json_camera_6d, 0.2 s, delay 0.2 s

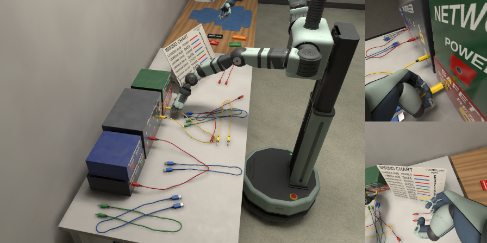R 247 -609 1811, -7 95 -30, -55 21 81, 14, tips 14 20 90, 14 58 91, 5 37 62, -8 34 56. L -60 -64 1680, -46 47 76, 15 -80 58, 0, tips 13 -30 91, 16 -44 92, 6 -38 52, -8 -37 47. Base. Camera 1867, -1 -76 -65
{"right": {"position": [0.247, -0.609, 1.811], "rotation": [-0.831, -0.218, -0.512, -0.553, 0.213, 0.806], "gripper": 0.014, "thumb": [0.014, 0.020, 0.090], "index": [0.014, 0.058, 0.091], "middle": [0.005, 0.037, 0.062], "ring": [-0.008, 0.034, 0.056]}, "left": {"position": [-0.060, -0.064, 1.680], "rotation": [-0.877, -0.378, -0.296, 0.148, -0.799, 0.583], "gripper": 0.000, "thumb": [0.013, -0.030, 0.091], "index": [0.016, -0.044, 0.092], "middle": [0.006, -0.038, 0.052], "ring": [-0.008, -0.037, 0.047]}, "base": [0.000, 0.000, 0.000]}

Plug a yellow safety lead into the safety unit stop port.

{"right": {"position": [0.246, -0.609, 1.811], "rotation": [-0.831, -0.218, -0.512, -0.552, 0.212, 0.806], "gripper": 0.014, "thumb": [0.014, 0.020, 0.090], "index": [0.014, 0.058, 0.092], "middle": [0.006, 0.036, 0.063], "ring": [-0.008, 0.034, 0.056]}, "left": {"position": [-0.069, -0.067, 1.681], "rotation": [-0.874, -0.383, -0.298, 0.152, -0.799, 0.581], "gripper": 0.000, "thumb": [0.018, -0.052, 0.076], "index": [0.021, -0.024, 0.074], "middle": [0.006, -0.038, 0.052], "ring": [-0.008, -0.037, 0.047]}, "base": [0.000, 0.000, 0.000]}
